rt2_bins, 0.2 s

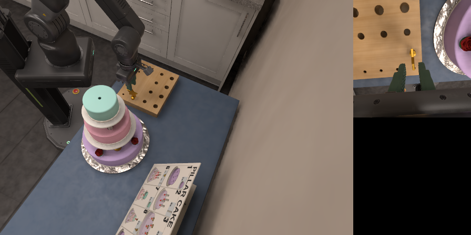R 367 -210 137, 0 0 -100, -48 -87 0, 22. Base. Camera 427 -753 869, 14 46 -88, 99 -9 11

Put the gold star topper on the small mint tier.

0 128 127 127 128 128 128 203 128 128 128
